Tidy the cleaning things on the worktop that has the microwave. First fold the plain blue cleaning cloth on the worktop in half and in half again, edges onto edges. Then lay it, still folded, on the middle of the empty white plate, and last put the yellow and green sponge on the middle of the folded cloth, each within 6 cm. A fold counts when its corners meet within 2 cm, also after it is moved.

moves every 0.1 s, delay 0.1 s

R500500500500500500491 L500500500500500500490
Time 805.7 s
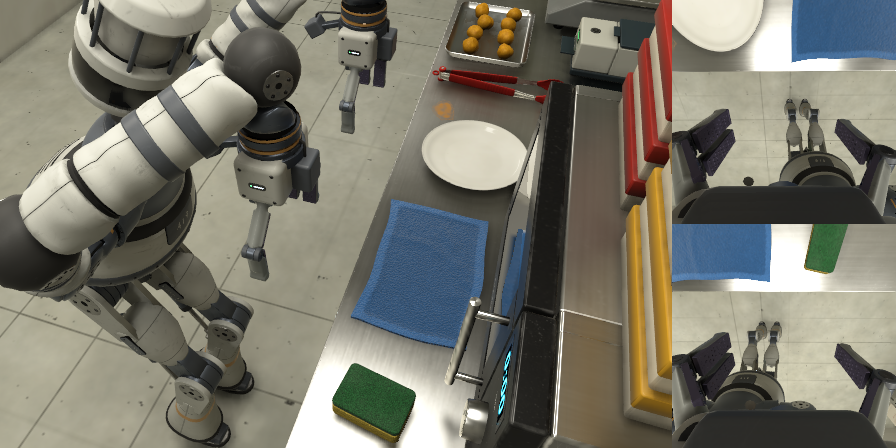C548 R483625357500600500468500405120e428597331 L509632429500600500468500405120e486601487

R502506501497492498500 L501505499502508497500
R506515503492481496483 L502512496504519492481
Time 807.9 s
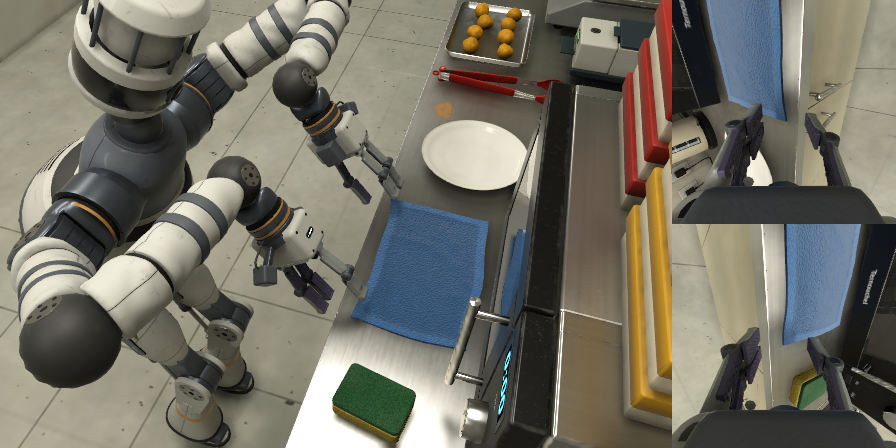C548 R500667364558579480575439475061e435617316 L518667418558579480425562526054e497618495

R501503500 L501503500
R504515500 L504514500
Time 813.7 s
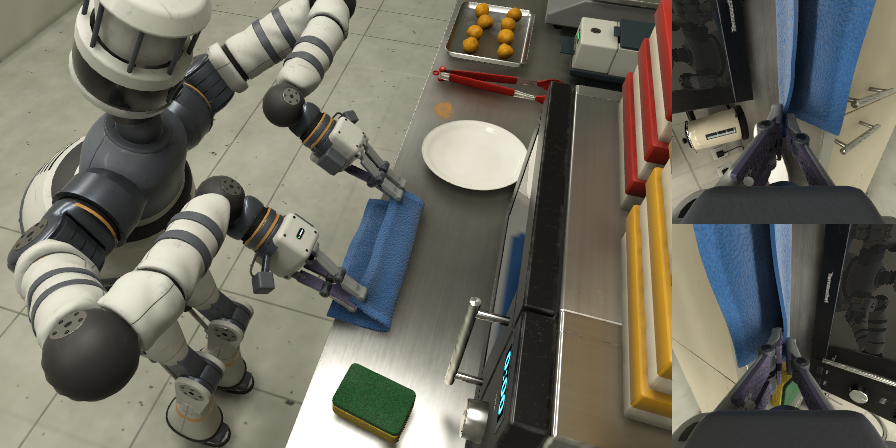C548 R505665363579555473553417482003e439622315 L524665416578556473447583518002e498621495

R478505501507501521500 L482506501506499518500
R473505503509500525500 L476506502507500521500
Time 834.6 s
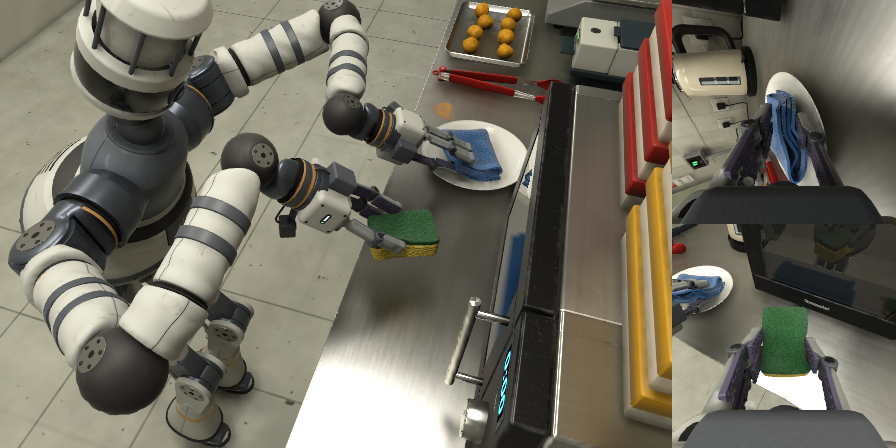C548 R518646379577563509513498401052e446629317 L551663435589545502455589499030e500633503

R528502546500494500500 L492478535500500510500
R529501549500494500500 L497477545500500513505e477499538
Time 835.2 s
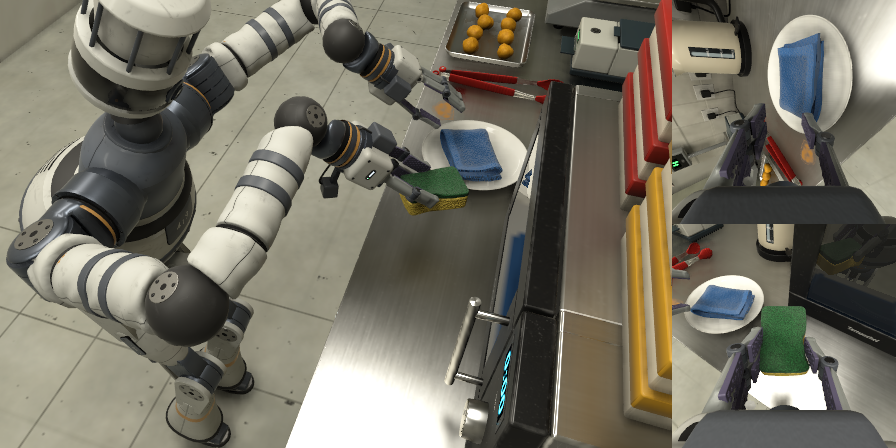C548 R535647405575564517523498403052e462626339 L549650459576565501435576498049e487632522

R529500548501494499500e520505545 L500476552500499515500
R529501548500494499500e517505548 L501477551500499515505
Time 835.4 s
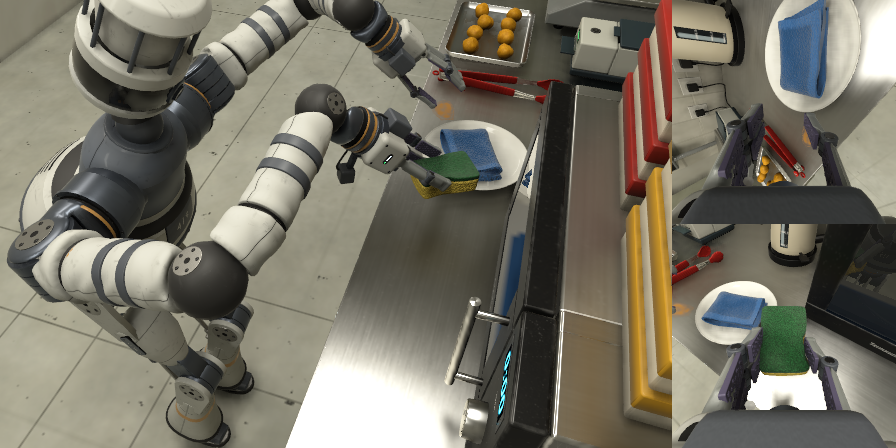C548 R540647414574564520527498404052e466627348 L549645469569572501428569498055e484631525

R529506548500494499500e514507549 L501479551500499515500
R528507548501494499500e511508551 L500478548500500513500
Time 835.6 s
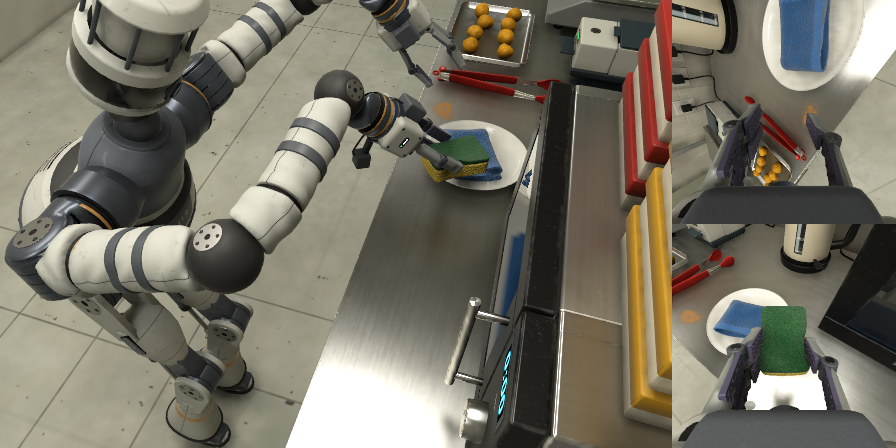C548 R546648423573564523531498405052e469628358 L549641479561579501421561498059e482631527

R527511547501495499500e506511552 L500485532500500508500
R526515544501495499500e504513555 L500493514
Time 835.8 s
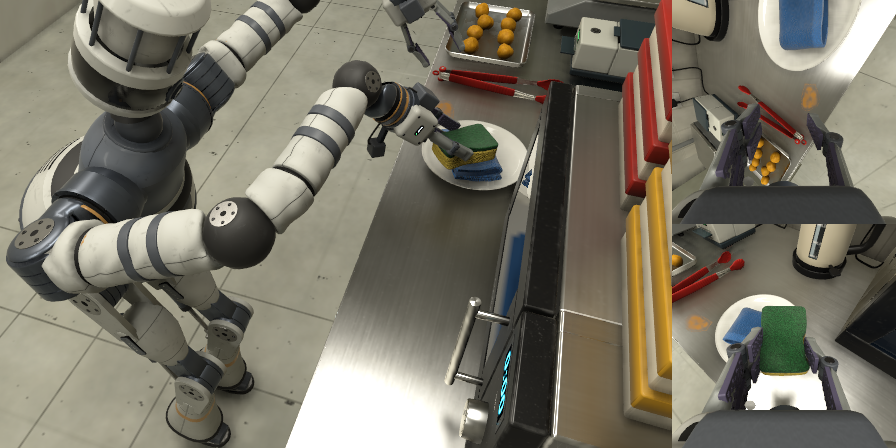C548 R552649432572564526534499406052e470630369 L549637488554584500416554498059e481630527

R520518530
R513519514
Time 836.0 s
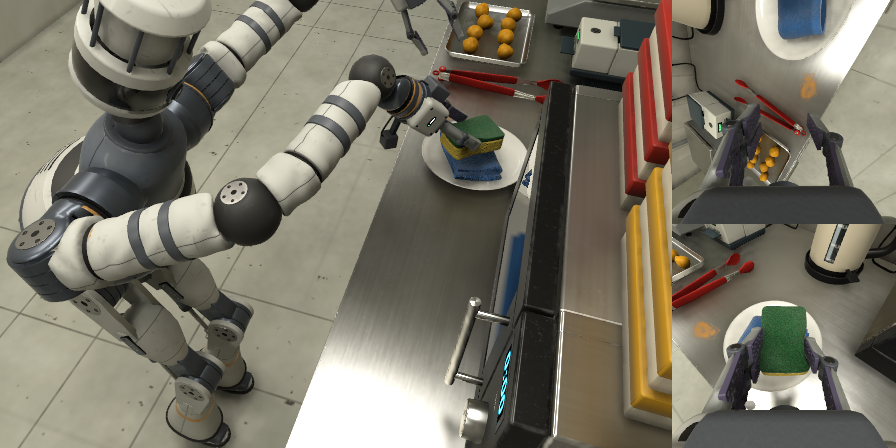C548 R557652440571564528537499407052e470633378 L549636490553585500415553498059e481630527

R508519504 L500501499501499500500
R507519502500500499528
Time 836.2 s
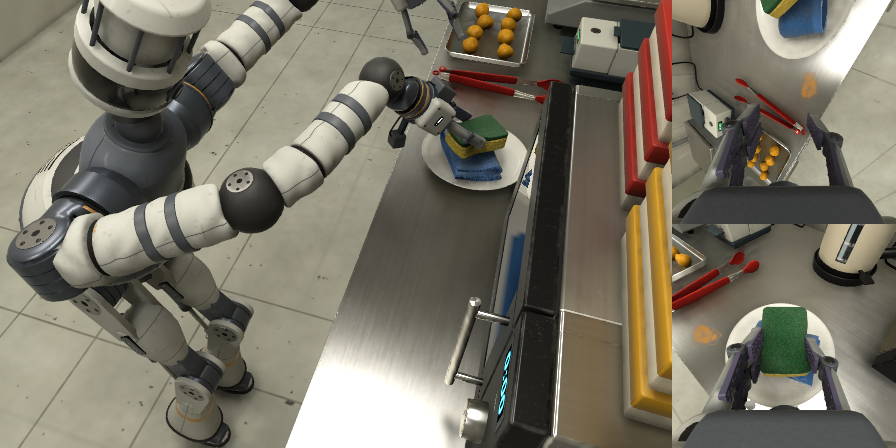C548 R559656442572564528538499407052e471635379 L549636490553585500415553498059e481630527

R505513502
hold
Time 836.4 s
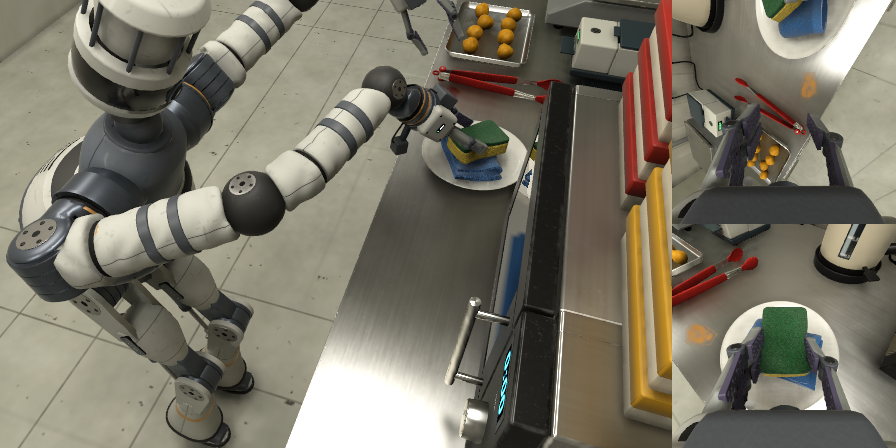C548 R560660443572564528538499407052e471636380 L549636490553585501415553498059e482629526

R500500500
hold
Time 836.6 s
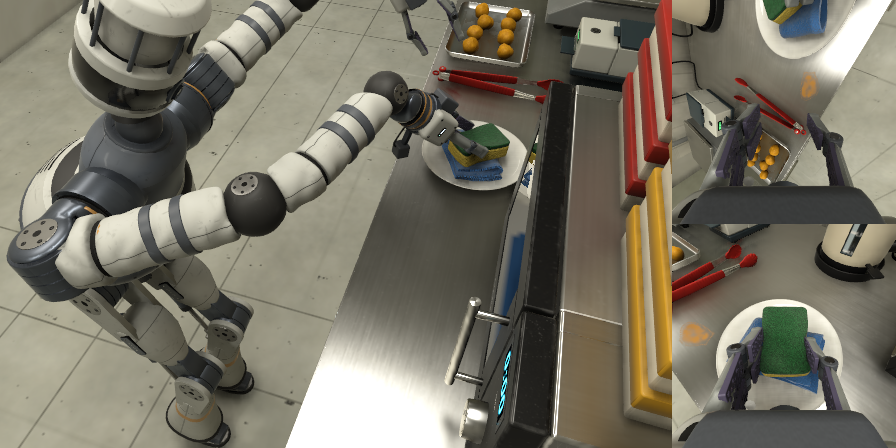C548 R560660443572563528538498407052e471636380 L549636490553585501415553498059e482629526

hold
hold
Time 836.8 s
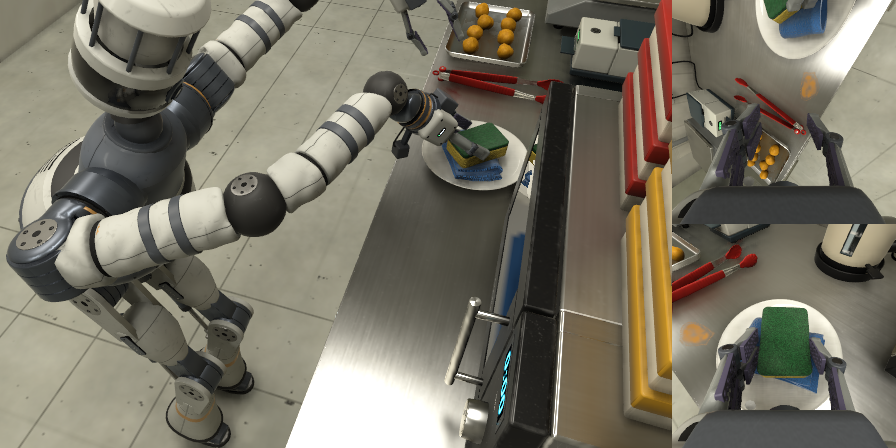C548 R560660443572563528538498407080e471636380 L549636490553585501415553498059e482629526

hold
hold
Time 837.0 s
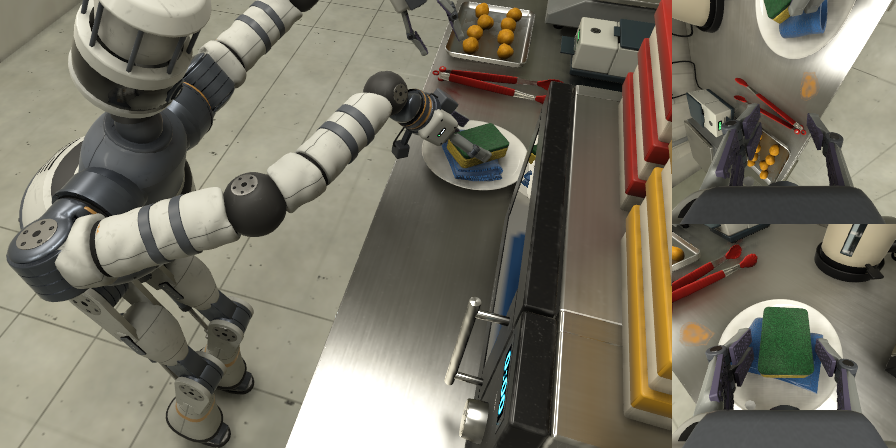C548 R560660443572563528538498407080e471636380 L549636490553585501415553498059e482629526

hold
R494490497
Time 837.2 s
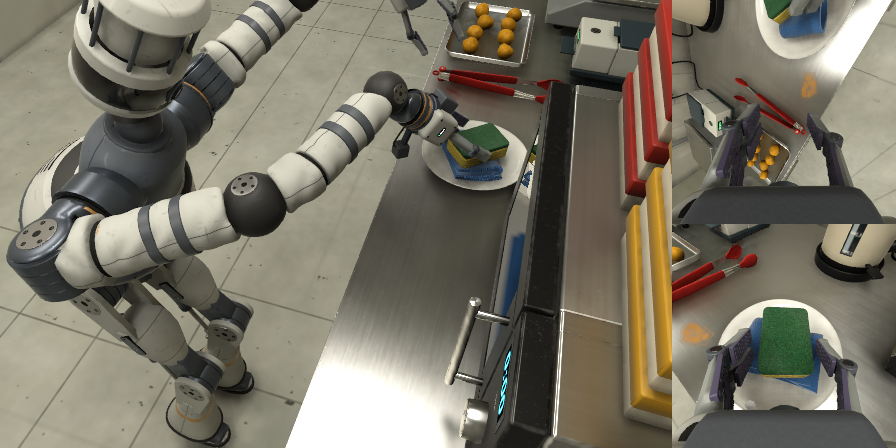C548 R560660443572563528538498407080e471636380 L549636490553585501415553498059e482629526

R487480495
R481473493e498487480 L500499500
